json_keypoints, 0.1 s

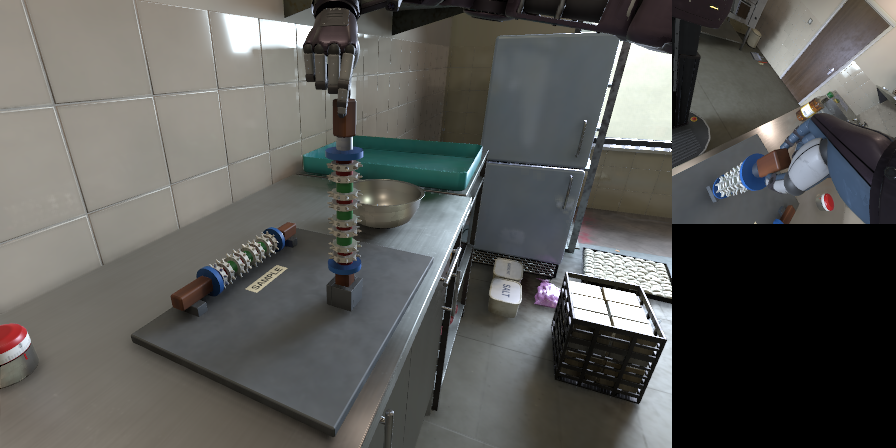R 477 -68 319, 0 0 -100, -31 95 0, 20, tips 12 16 105, 13 62 105, 5 36 62, -8 34 55, -18 33 50. Base. Camera 284 401 372, 37 -84 -40, -92 -40 -1
{"arm": {"points": [476.9, -67.9, 439.3, 483.1, -86.9, 319.3, 470.5, -48.6, 319.4], "thumb": [12.3, 16.3, 104.5], "index": [12.6, 62.0, 105.4], "middle": [4.9, 36.3, 61.8], "ring": [-8.1, 33.6, 55.3], "little": [-18.0, 32.8, 49.9]}, "base": [0.0, 0.0, 0.000]}

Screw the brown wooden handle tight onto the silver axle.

{"arm": {"points": [476.0, -68.2, 438.9, 479.5, -85.6, 319.0, 472.9, -51.0, 318.9], "thumb": [12.3, 19.1, 104.5], "index": [12.5, 59.1, 105.3], "middle": [4.8, 36.4, 62.0], "little": [-17.8, 32.8, 50.1]}, "base": [0.1, 0.2, 0.000]}
